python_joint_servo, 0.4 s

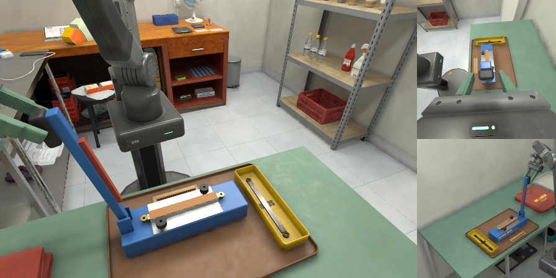R joints 36 40 50 41 112 66, 532 -234 373, 6 72 -70, 100 -8 1, 56. Torso joints 484. Base. Camera 928 -133 573, -73 35 -59, 44 90 -1
arm.servo_j([0.627, 0.704, 0.872, 0.721, 1.946, 1.157])
arm.gripper.move(0.056)
torso.move(0.484)
base.move(0.000, 0.000, 0.000)

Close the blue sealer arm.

arm.servo_j([0.617, 0.701, 0.911, 0.720, 1.915, 1.142])
